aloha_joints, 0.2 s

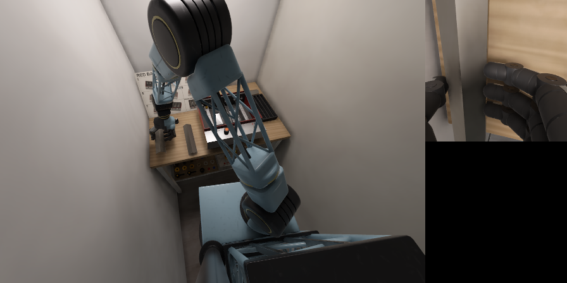R joints -37 35 -1 110 20 31 101, 555 421 54, -3 19 -98, 14 -97 -19, 49, tips 0 -80 175, 30 -7 163, 0 -7 164, -30 -7 163. Torso joints 497. Base. Camera 9 195 794, 53 -7 -84, -13 -99 0
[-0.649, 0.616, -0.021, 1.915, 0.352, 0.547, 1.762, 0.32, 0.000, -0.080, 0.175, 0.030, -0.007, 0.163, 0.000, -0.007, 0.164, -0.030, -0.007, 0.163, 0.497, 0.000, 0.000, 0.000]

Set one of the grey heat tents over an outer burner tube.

[-0.605, 0.523, -0.024, 1.922, 0.314, 0.641, 1.762, 0.23, 0.000, -0.054, 0.178, 0.030, -0.017, 0.156, 0.000, -0.014, 0.158, -0.030, -0.016, 0.156, 0.498, 0.000, 0.000, 0.000]
